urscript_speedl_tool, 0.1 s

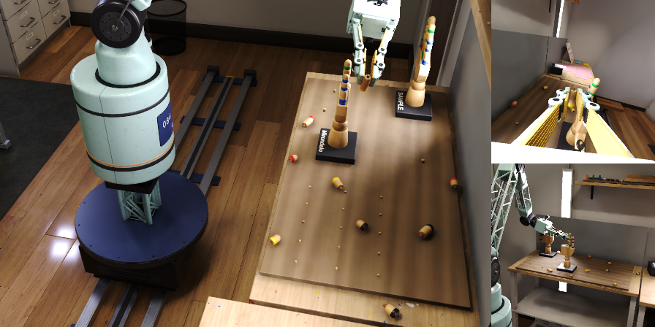R 293 682 1164, -19 31 -93, -98 -12 16, 17. Base. Camera 917, 0 64 77, 100 0 0

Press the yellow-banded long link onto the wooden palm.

speedl(in_tool([0.034, 0.135, -0.038, -0.04, 0.70, 0.39]), a=5)
rq_move(255)
set_base([0.000, 0.000, 0.00])
